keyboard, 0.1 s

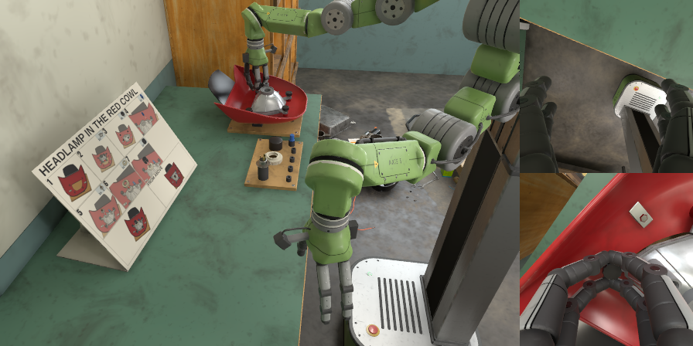R -26 672 1410, 0 100 -1, 58 0 -82, 0, tips 19 -2 144, 18 7 146, -18 6 146, -18 -2 144. L 102 605 463, 0 100 0, -20 0 98, 126, tips 18 74 147, 18 -74 147, -18 -74 147, -18 74 147. Base. Camera 730, -1 61 79, 100 2 0

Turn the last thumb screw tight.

R> d1 e13
